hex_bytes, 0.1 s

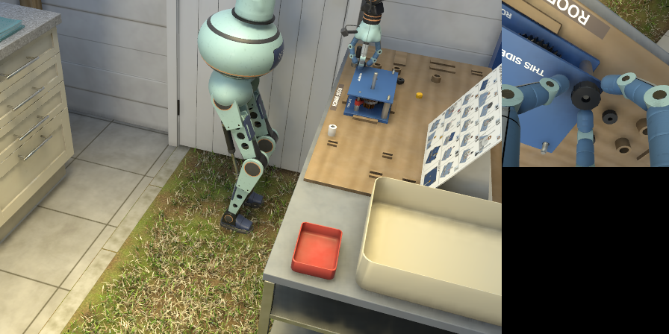R 448 805 1746, -1 100 0, 25 0 97, 37, tips 0 -27 146, 23 13 146, -23 13 146. Base. Camera 1755, 5 59 80, 100 -8 0

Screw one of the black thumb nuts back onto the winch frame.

80080080080080080ACC180081F8007E57F37FF81A7F3800800800800
